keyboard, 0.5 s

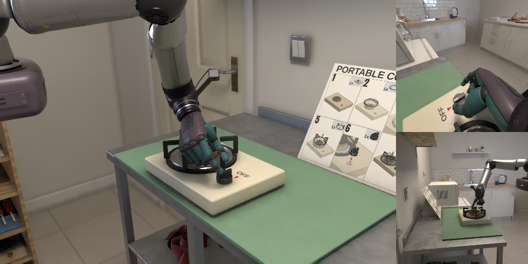R 37 368 802, 57 80 -17, -27 -1 -96, 32, tips 15 14 124, 15 79 125, 7 43 73, -10 40 65, -22 40 58. Base. Camera 1337, -2 34 94, 100 5 0

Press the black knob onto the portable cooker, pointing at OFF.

> a50 r65 s49 q11 j1 x1 middle -1 0 1
